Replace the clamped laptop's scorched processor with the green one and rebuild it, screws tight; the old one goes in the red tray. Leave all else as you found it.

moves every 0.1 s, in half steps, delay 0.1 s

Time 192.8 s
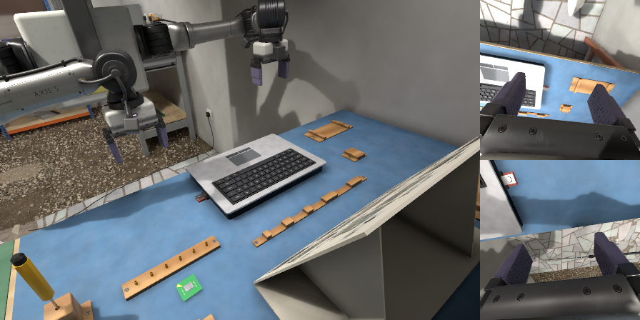C532 R442569375500600500418500443094e365532351 L523555452500600500582500557094e515521532

hold
R500496500 L500496500
R500482500e500484500 L500484500e500484500
R500466500e500466500 L500466500e500466500
R502452500e500454500 L500452500e500454500
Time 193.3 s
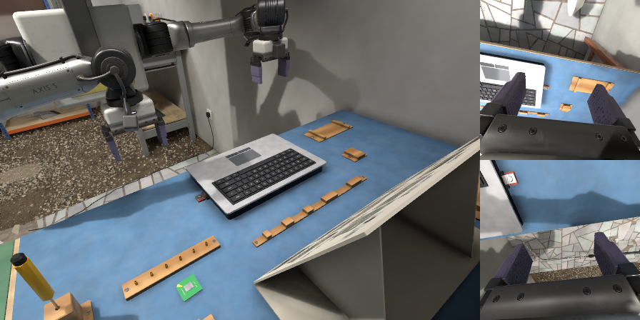C532 R442567375500600500418500443094e365531351 L523553452500600500582500557094e515520532

R502446500e500450500 L502444500e500454498
R500452500e500456500 L500452500e500458498
R498462500e500462500 L500462500e500462500
R498466500e500464500 L500466500e500462500
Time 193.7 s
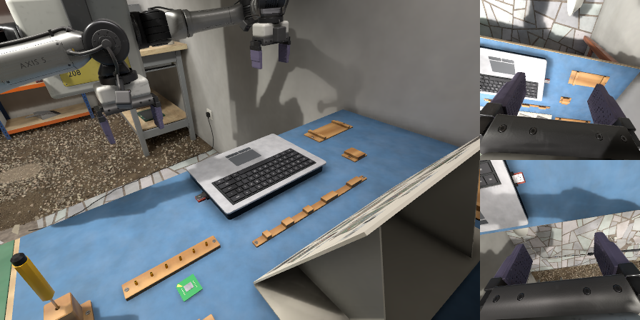C532 R442556375500600500418500443094e365521350 L523542452500600500582500557094e516511532

R500462500e500462500 L500462500e500462500
R502462500e500462500 L500462500e500464500
R500464500e500462500 L500462500e500464500
R500470500e500466500 L500470500e500464500
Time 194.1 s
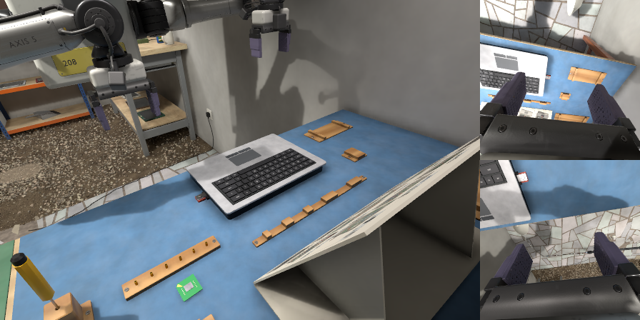C532 R442548375500600500418500443094e365513350 L523534452500600500582500557094e515503532

R500482500e498476500 L500482500e500470502
R500494500
hold
hold
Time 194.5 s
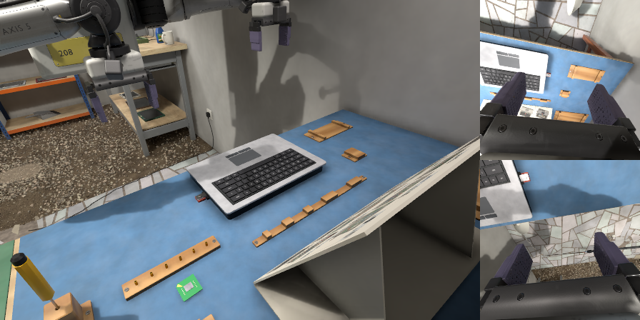C532 R442545375500600500418500443094e365508351 L524531452500600500582500557094e515497532

hold
hold
B501500503
B504500512
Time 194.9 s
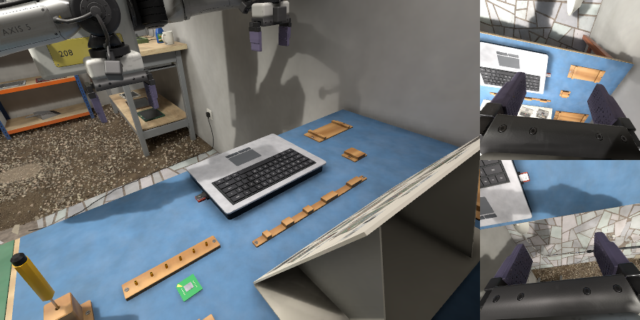C532 R442545375500600500418500443094e365508351 L524531452500600500582500557094e516497532

B507500525
B511500538
B514499549
B517498559
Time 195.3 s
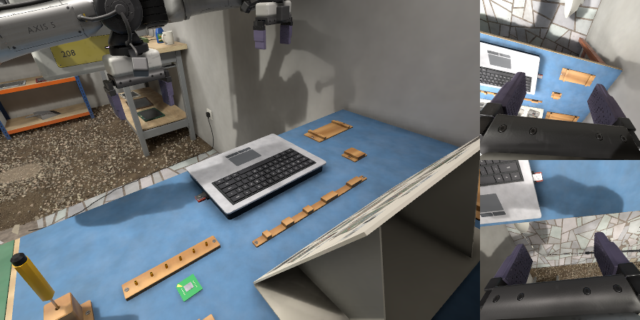C532 R452545378500600500423500436094e374508348 L527531462500600500577500564094e513497539

B520498567
B522497573
B523495578
B523493579
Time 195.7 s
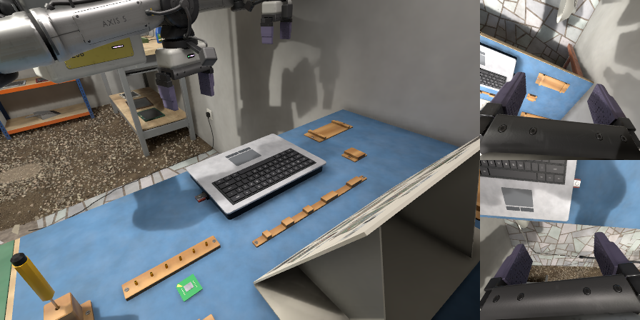C532 R475545389500600500437500422094e403508344 L532531485500600500563500578094e504497558

B522492579
B521492576
B519491572
B517491565
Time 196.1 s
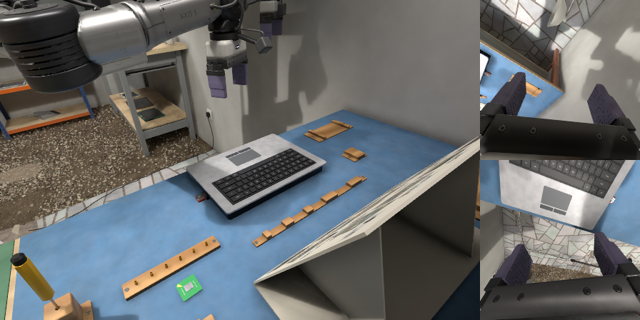C532 R496545404500600500456500410094e437508345 L530531511500600500543500590094e486497576

B514491557
B511492546
B508494535
B505496523
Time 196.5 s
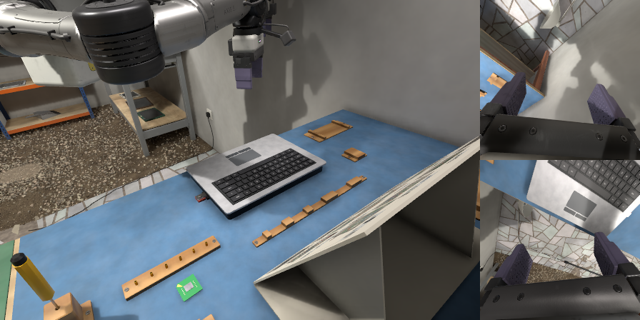C532 R507545417500600500471500404094e460508350 L524531528500600500529500596094e469497585

B502498511
hold
hold
hold
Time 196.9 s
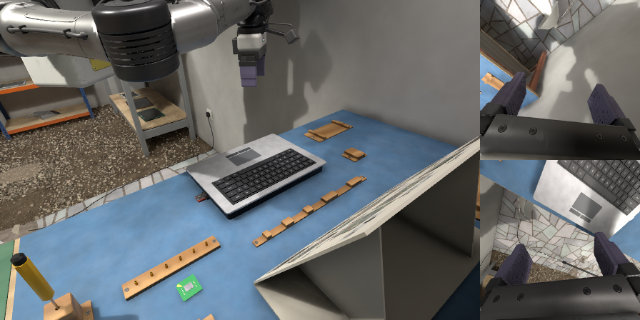C532 R509545420500600500474500404094e466508351 L522531531500600500526500597094e464497587

hold
R483510485500510500465 L495516478494512494460
R462522468500522500500 L489536453485526489460
R441534449500536500500 L484558427479538483460
R429540440500544500500 L487568413477546477500
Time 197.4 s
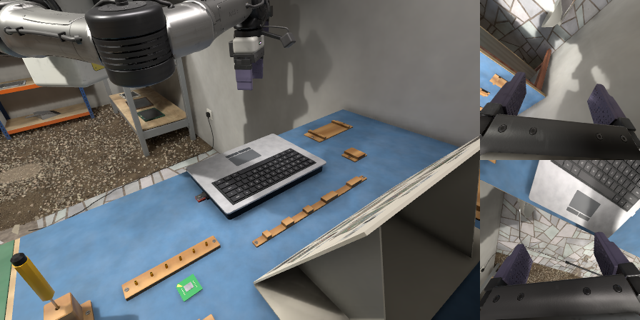C532 R506547417500600500467500406094e463510347 L521534527503600495534504594094e464498588

R422544434500546500500 L501572406476552471500
R422546434500546502500 L515570403476554465460
R424546434500548502500 L519572403476554463460
R428544436500548502500 L519572403480552461460e535522474
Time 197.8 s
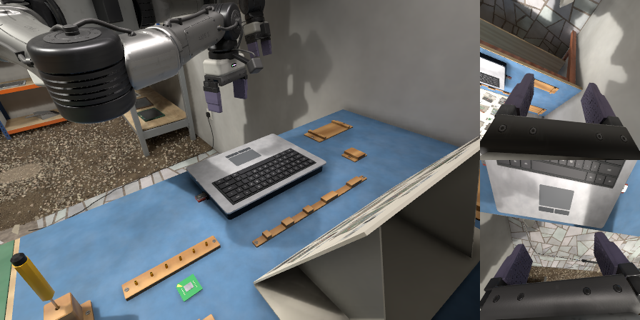C532 R490556403500600500438500422094e451517332 L521549508517595475566507575068e466503586

R439536447500538500500 L515572403482548459460e538528468
R456524464500526500500 L511568403483546455464
R475512483500514500500 L501570404485544453500
R492504494 L491568404487542451500
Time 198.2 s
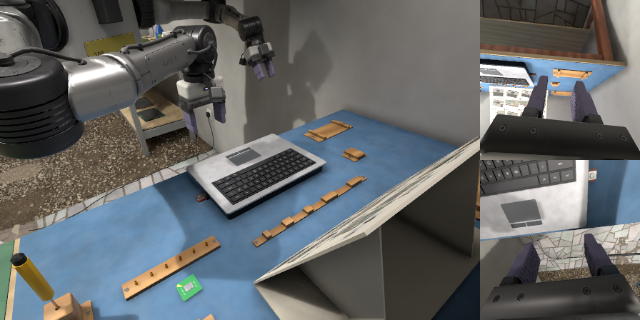C532 R477564392500600500419500442064e437521321 L524564487531583455588492546032e474509580

L477566405489540449500
L467562406491538446500
L455556406491536444500
L445550409493532442500
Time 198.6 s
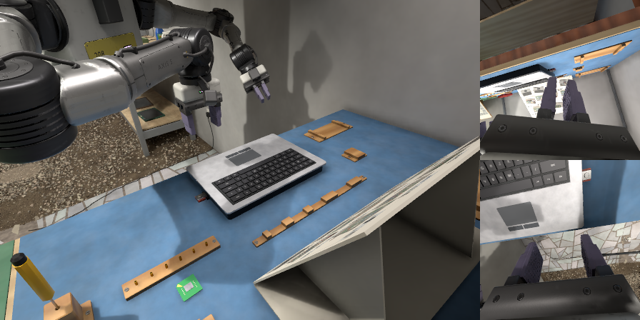C532 R476564392500600500417500444059e436521320 L520578467543566438590461521014e480524571

L433542414495528438500
L425534418494526434500
L418522424496522432500e458608458
L410510433496520430500e454596459
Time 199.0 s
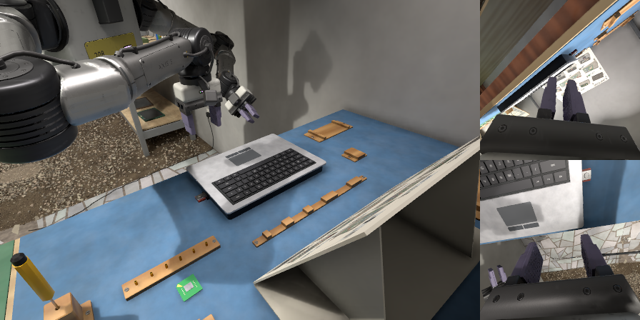C532 R476564392500600500417500444059e436521320 L507587449551543425568427505014e476547562

L407496443496516430500e450584463
L411488453498510432500e452572465
L429488452499506438500e464560458
L453494445499504448500e477550447
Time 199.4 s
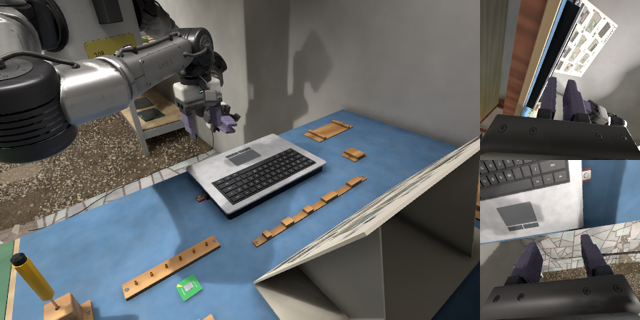C532 R476564392500600500417500444059e436521320 L488588436556514418524403500014e466565554

L493510438498502470500e495538438
L522526435499500488500e506528436
L537530442e513520441
L532526454e511514451
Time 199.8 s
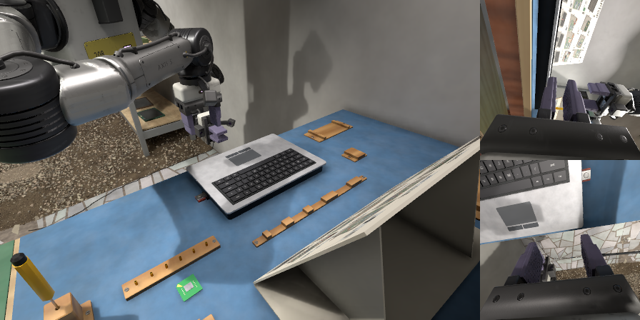C532 R476564392500600500417500444059e436521320 L486590422557500418499400500014e465574539

L519516475
L506506492
hold
hold
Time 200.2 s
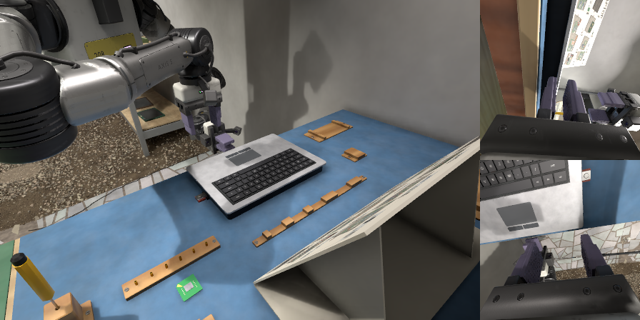C532 R476564391500600500417500444059e436521320 L489593417557500417500400500014e466575535

L509500487
L519500473500502502500
L519496473
L511490481504500504500
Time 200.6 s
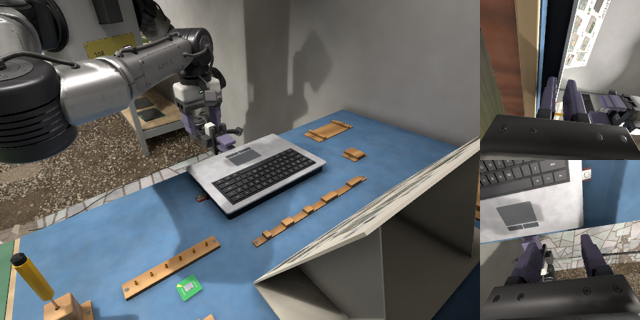C532 R476564392500600500417500444059e436521320 L491593415556500417500400500014e467576533

L504486494506500504500
L502482498506500504500
L504482496506500504500
L506484492506500504500
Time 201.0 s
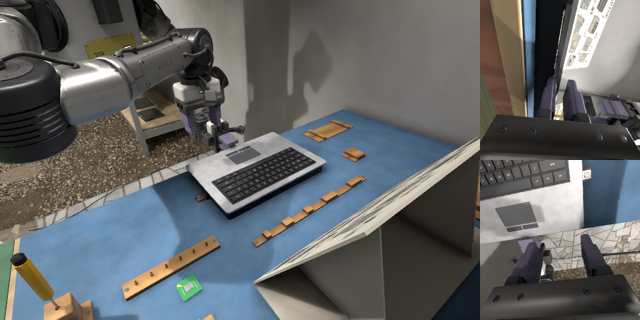C532 R476564392500600500417500444059e436521320 L492591413556505417503400496014e470574531

L509490485
L511498481
L509500485500500500500
hold
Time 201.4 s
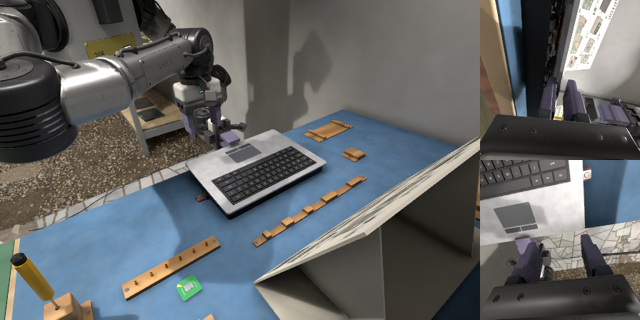C532 R476564392500600500417500444059e436521320 L494589410556508417504400494014e472572529

hold
hold
L500500500500500500486
hold
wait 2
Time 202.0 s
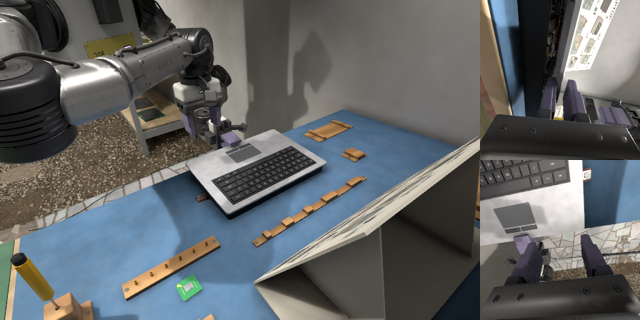C532 R476564392500600500417500444059e436521320 L494589409556508417505400493014e473572528

hold
hold
hold
L502500500
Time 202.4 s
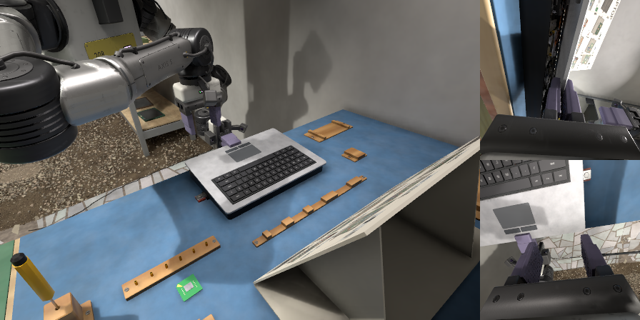C532 R476564392500600500417500444059e436521320 L494589409556509417505400493005e473572528

hold
L500502500
hold
L500502500
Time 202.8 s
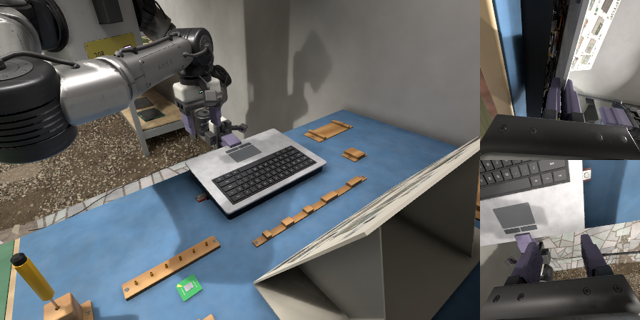C532 R476564392500600500417500444059e436521320 L494589409556508417505400493005e473572528

hold
hold
hold
L493496512498500498500
L487492525494500496500
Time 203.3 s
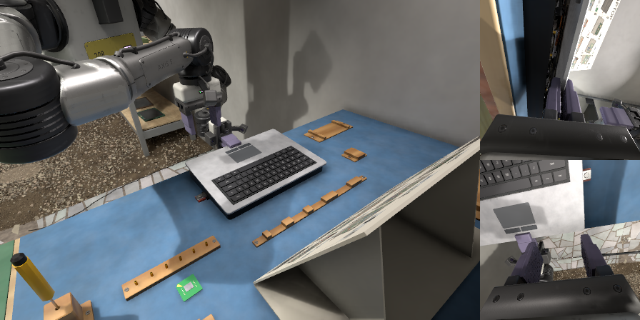C532 R476564392500600500417500444059e436521320 L494590409556508417505400493005e472573528

L498490540492500494500
L517490551490500495500e489490549
L547494557494500494500e501478552
L573496560496500496500e507472550
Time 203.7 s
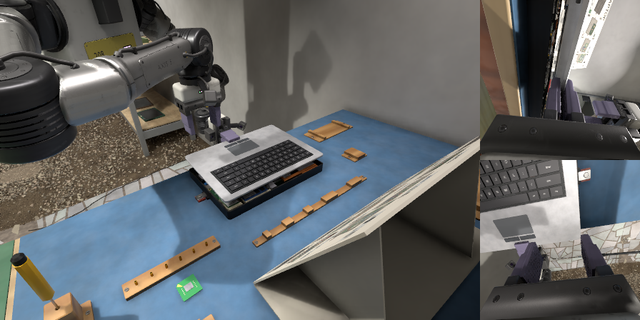C532 R476564392500600500417500444059e436521320 L494588417556503417502400498005e470572536

L588498561e509470548
L592500565e507470546
L590502565e504472540
R504502500 L590500567e504474534
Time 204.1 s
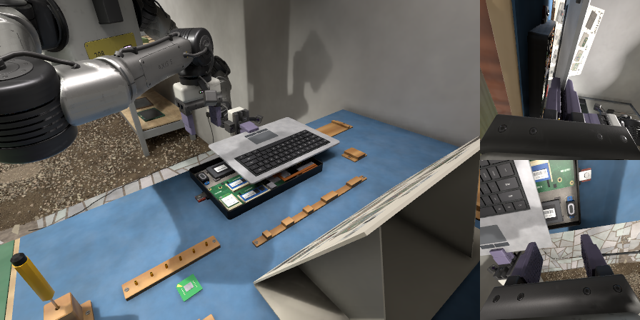C532 R476564392500600500417500444059e436521320 L511588430555502417501400499005e472565546

R528512500e513498509 L592498565e506474530
R554524503 L592500565e513468523
R584536503 L592500565e525460517
R602546504 L592498567e535450512
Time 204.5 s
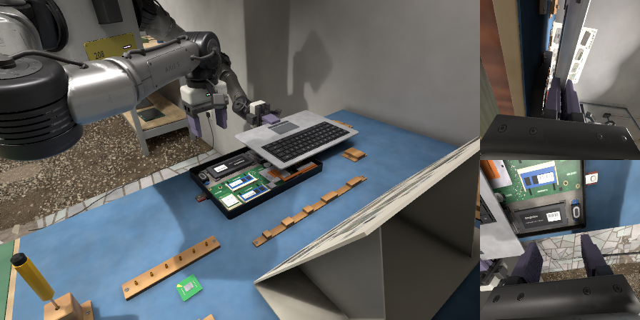C532 R484568392500600500417500444059e441522324 L532589446555502417501400499005e475557554

R610550506 L592498567
R612550506 L590500565
R612550506 L577504556
R612550506 L563508545
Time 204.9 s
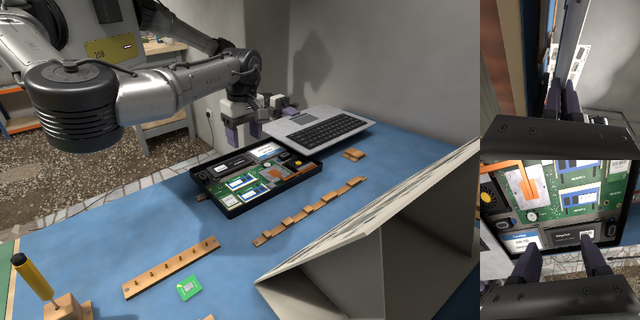C532 R504577393500600500417500444059e449526333 L549589458556501417501400499005e481548554

R612548506 L544520530
R609548506e553510585 L529532518498500498500
R590540505e544504578 L515532509
R568528502500502498500 L506524504
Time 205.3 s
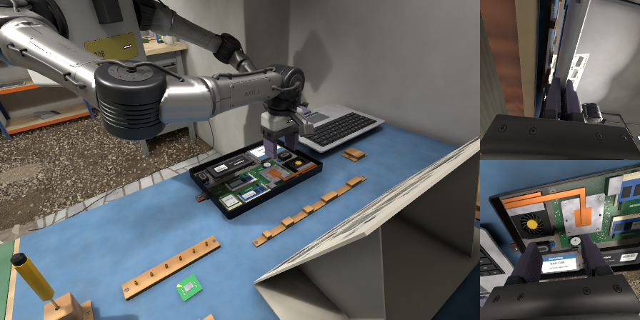C532 R527587395499600500417499444059e460529350 L559593466556501417501400499005e485545550

R536516500 L500514500
hold
hold
hold
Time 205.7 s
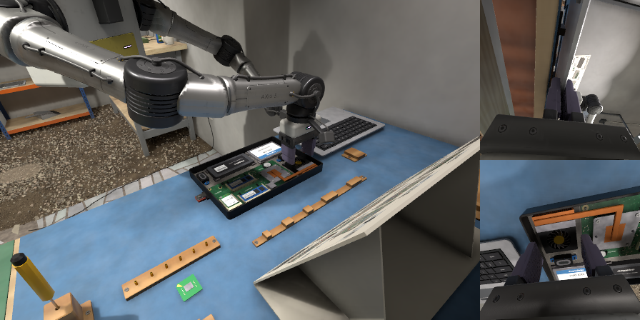C532 R536591395500600500417500445059e465530359 L559596466556501417501400500005e486547548

R502506498
R502512496500498500500
R500516496
R498514498
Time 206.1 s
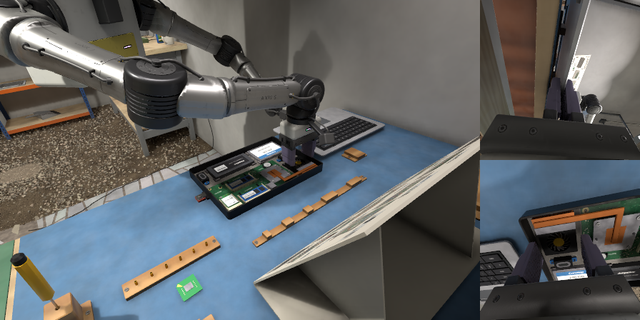C532 R536593394500600500417500444059e464531359 L559597466556501417501400500005e486547548

R500510500
hold
R504502502
R506502504
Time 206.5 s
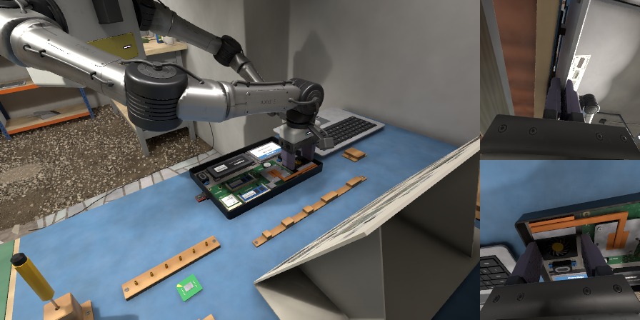C532 R536595394500600500417500444059e464532359 L559597466556501417501400500005e486547548

R504500504
hold
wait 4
R504500504
hold
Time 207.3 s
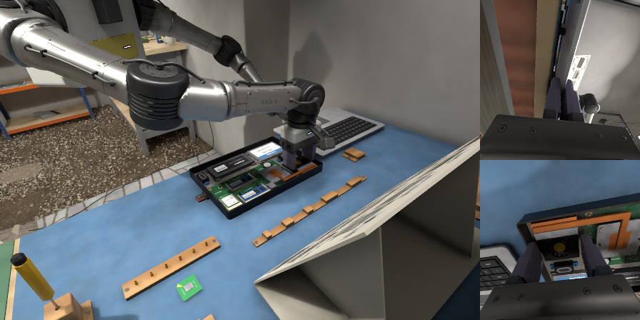C532 R537595394500600500417500444059e465532360 L559597466556501417501400500005e486547548

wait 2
R502500502
hold
R502504502
R502508502
R502512502
